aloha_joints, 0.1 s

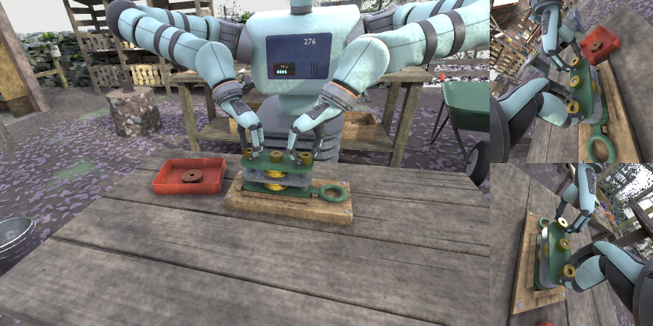R joints 103 62 -93 121 82 -48 56, 464 -61 122, 0 -1 -100, 64 76 -1, 20, tips 12 24 104, 18 56 105, 3 57 105. L joints 97 62 -87 117 92 -49 37, 467 59 121, 0 1 -100, -51 86 1, 20, tips 14 -24 104, 18 -57 105, 3 -57 105. Torso joints 211. Base. Camera 932 79 377, -82 -27 -50, -28 96 -7
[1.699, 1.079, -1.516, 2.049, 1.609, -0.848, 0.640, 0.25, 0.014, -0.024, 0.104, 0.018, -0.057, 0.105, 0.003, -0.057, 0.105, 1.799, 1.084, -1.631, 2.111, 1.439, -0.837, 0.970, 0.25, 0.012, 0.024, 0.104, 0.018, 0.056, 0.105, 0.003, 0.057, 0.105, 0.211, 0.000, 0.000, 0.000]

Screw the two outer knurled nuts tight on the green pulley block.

[1.575, 1.033, -1.359, 1.870, 2.113, -0.975, -0.155, 0.06, 0.014, -0.035, 0.101, 0.018, -0.049, 0.103, 0.003, -0.053, 0.104, 1.846, 1.009, -1.652, 2.184, 1.294, -1.176, 1.718, 0.06, 0.014, 0.038, 0.100, 0.017, 0.047, 0.103, 0.004, 0.052, 0.103, 0.211, 0.000, 0.000, 0.000]
